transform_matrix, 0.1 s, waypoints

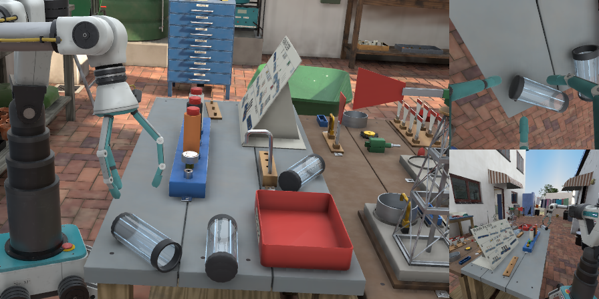R 127 -707 107, 10 -28 -96, 25 -92 29, 84, tips 0 -48 199, 42 24 199, -42 24 199. Base. Camera -129 -1680 574, 40 85 -36, 91 -40 6
matrix: 0.964 0.247 0.097 0.127 0.265 -0.923 -0.279 -0.707 0.021 0.295 -0.955 0.107; gripper: 0.084; thumb: 0.000 -0.048 0.199; index: 0.042 0.024 0.199; middle: -0.042 0.024 0.199
base: 0.000 0.000 0.000

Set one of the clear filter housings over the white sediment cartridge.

matrix: 0.951 0.291 0.101 0.111 0.308 -0.901 -0.305 -0.724 0.002 0.321 -0.947 0.099; index: 0.043 0.024 0.199
